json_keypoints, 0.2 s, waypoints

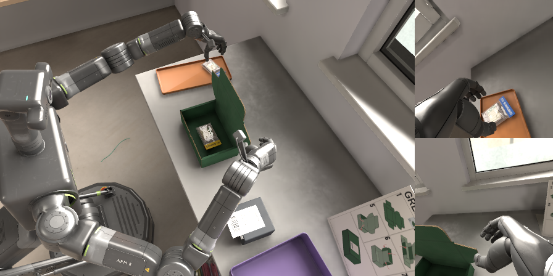R 677 -198 1000, 13 70 -71, 98 -18 0, 38, tips 15 21 124, 21 73 125, 4 74 125, -13 74 121, -27 76 109. L 778 309 879, -1 -1 -100, -98 -20 2, 61, tips 15 -9 125, 21 -84 125, 4 -85 125, -13 -85 121, -27 -87 109. Base. Camera 350 -543 1817, 21 45 -87, 91 -41 1
{"right": {"points": [661.0, -281.6, 1084.3, 648.5, -192.8, 999.5, 705.0, -203.4, 999.6], "thumb": [14.8, 20.9, 124.3], "index": [21.0, 73.2, 125.2], "middle": [4.4, 73.6, 124.9], "ring": [-12.8, 73.7, 121.3], "little": [-27.5, 75.9, 109.1]}, "left": {"points": [779.6, 309.6, 998.5, 738.2, 300.9, 879.2, 817.5, 316.7, 877.9], "thumb": [15.2, -8.7, 124.7], "index": [21.4, -84.4, 125.4], "middle": [4.1, -84.8, 125.4], "ring": [-12.7, -85.1, 121.3], "little": [-27.2, -87.1, 109.1]}, "base": [0.0, 0.0, 0.000]}

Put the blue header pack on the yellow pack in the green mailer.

{"right": {"points": [661.0, -281.7, 1084.2, 648.4, -193.0, 999.3, 705.1, -203.6, 999.4], "thumb": [14.9, 20.7, 124.3], "index": [20.9, 73.5, 125.2], "middle": [4.3, 74.2, 124.9], "ring": [-12.8, 73.6, 121.3], "little": [-27.5, 75.8, 109.1]}, "left": {"points": [790.5, 318.1, 969.3, 750.6, 310.3, 849.4, 829.8, 326.8, 849.3], "thumb": [15.2, -8.5, 124.6], "index": [21.3, -84.0, 125.4], "middle": [4.1, -85.0, 125.4], "ring": [-12.7, -85.2, 121.3], "little": [-27.2, -87.0, 109.1]}, "base": [-0.1, 0.0, 0.000]}
